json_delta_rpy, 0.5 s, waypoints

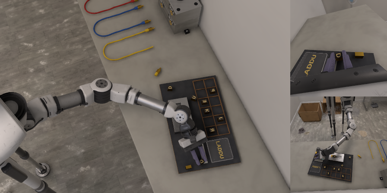R 712 -583 891, -22 -81 -55, -97 26 0, 23. Camera 274 -729 2444, 27 31 -91, 74 -67 -1

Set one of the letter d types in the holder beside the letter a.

{"arm": {"position": {"x": 19.1, "y": 49.3, "z": 53.1}, "rotation": {"roll": -0.2, "pitch": 0.3, "yaw": -4.4}, "grip": 0.10}}
